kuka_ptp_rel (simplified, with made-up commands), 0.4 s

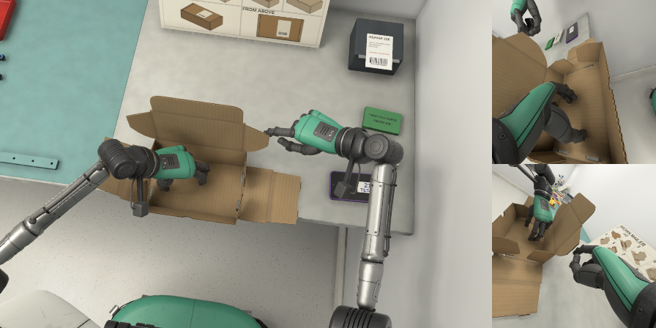R joints 30 27 -6 80 78 -80 -64, 542 -211 910, 12 29 -95, 38 87 31, 0, tips 32 78 94, 29 109 121, 5 40 64, -10 37 59, -22 38 54. L joints 30 26 -43 96 52 -64 -26, 451 22 817, 0 -1 -100, -42 91 -1, 66, tips 15 -5 124, 24 -86 125, 7 -86 124, -10 -41 64, -21 -39 58. Torso joints 306. Base. Camera 148 -140 1829, 34 2 -94, 14 -99 3

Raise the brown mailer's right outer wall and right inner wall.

R: PTP_REL {A1 -15.73, A2 4.03, A3 6.05, A4 19.12, A5 -5.39, A6 3.07, A7 11.92}
L: PTP_REL {A1 -0.04, A2 0.02, A3 0.03, A4 -0.13, A5 0.11, A6 0.09, A7 -0.15}
L: GRIP(65.1)
